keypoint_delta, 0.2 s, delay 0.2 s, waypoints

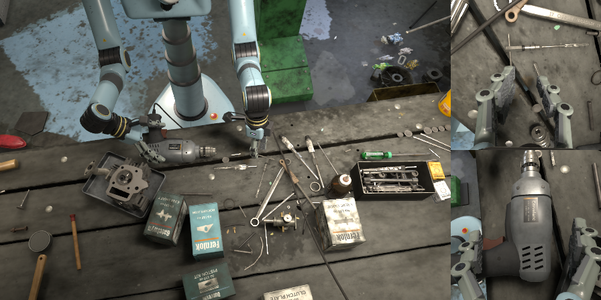R -221 944 495, 67 74 3, 1 4 -100, 104. L 86 953 470, 6 98 -21, -37 -17 -91, 31. Camera 1019, -2 90 45, 100 2 0

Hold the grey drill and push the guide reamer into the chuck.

R500500500499500497500500506 L458503445506512539469498548
